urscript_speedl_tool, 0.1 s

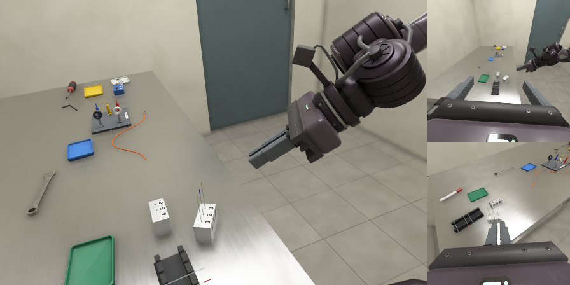R 48 249 383, -78 61 13, 17 0 99, 5. L 82 75 9, -46 24 86, 89 11 44, 110. Camera 397, -5 49 87, 100 9 0

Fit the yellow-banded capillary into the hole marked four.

speedl(in_tool([0.077, -0.013, 0.184, -0.05, -0.01, 0.03]), a=5) # right
rq_move(237) # right
speedl(in_tool([0.000, 0.000, 0.000, 0.00, 0.00, 0.00]), a=5) # left
rq_move(0) # left
